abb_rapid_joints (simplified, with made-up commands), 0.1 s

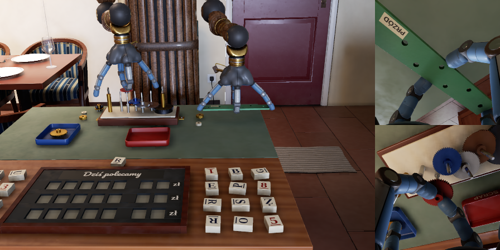R joints -10 -3 -5 105 0 -101 -6, 498 -123 890, 0 0 -100, 93 36 0, 10, tips 0 -15 162, 120 0 176, 0 15 162, -117 0 176. L joints -10 2 18 88 0 -90 -12, 543 296 804, 0 0 -100, -100 8 0, 35, tips 0 30 163, 139 0 164, 0 -25 163, -137 0 164. Torso joints 601. Base. Camera 2003 87 1337, -93 1 -37, 3 100 -3
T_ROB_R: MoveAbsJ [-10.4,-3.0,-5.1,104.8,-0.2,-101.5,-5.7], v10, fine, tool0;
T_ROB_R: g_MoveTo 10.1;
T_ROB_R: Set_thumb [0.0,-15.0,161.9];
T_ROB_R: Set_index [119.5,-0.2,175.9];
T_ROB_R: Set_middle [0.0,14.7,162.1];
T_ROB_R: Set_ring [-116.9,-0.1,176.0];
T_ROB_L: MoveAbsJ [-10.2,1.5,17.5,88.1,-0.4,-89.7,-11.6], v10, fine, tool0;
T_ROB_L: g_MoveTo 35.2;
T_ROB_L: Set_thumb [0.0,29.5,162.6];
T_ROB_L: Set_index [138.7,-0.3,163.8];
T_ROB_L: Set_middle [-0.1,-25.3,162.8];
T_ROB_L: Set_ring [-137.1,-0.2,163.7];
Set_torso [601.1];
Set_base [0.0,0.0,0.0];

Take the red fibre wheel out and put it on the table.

T_ROB_R: MoveAbsJ [-9.8,-0.2,-4.4,103.7,0.1,-103.3,-8.4], v200, fine, tool0;
T_ROB_R: g_MoveTo 0.0;
T_ROB_R: Set_thumb [0.0,-10.6,158.9];
T_ROB_R: Set_index [118.6,-0.2,175.4];
T_ROB_R: Set_middle [0.0,8.8,157.9];
T_ROB_R: Set_ring [-115.2,-0.1,176.9];
T_ROB_L: MoveAbsJ [-10.2,1.6,17.5,88.1,-0.5,-89.7,-11.6], v10, fine, tool0;
T_ROB_L: g_MoveTo 20.3;
T_ROB_L: Set_thumb [0.0,13.6,152.0];
T_ROB_L: Set_index [130.8,-0.3,169.6];
T_ROB_L: Set_middle [0.9,-0.3,143.8];
T_ROB_L: Set_ring [-129.8,0.0,168.8];
Set_base [0.1,0.1,0.0];
